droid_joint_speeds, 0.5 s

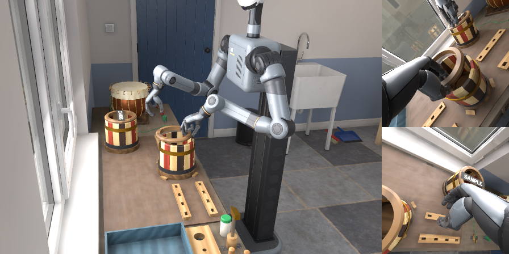R joints 13 14 -21 110 8 -107 48, 500 -171 282, -36 13 -92, 86 -33 -38, 34, tips 17 21 124, 26 72 125, 6 72 125, -13 40 67. L joints -10 33 -55 131 -16 -65 42, 364 44 236, 7 -2 -100, -93 36 -7, 15, tips 17 -34 122, 25 -65 124, 6 -65 124, -14 -42 56. Torso joints 836. Base. Camera 794 1618 980, -24 -89 -40, -97 25 3

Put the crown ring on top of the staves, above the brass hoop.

[0.00, 0.00, 0.00, 0.00, 0.00, 0.00, 0.00, 0.64, 0.000, 0.000, 0.000, 0.000, 0.000, 0.000, 0.000, 0.000, 0.000, 0.000, 0.000, 0.000, -0.06, -0.02, -0.08, 0.01, -0.12, -0.01, 0.03, 1.00, 0.000, 0.000, 0.000, 0.000, 0.000, 0.000, 0.000, 0.000, 0.000, 0.000, 0.000, 0.000, 0.000, 0.000, 0.000, 0.000]
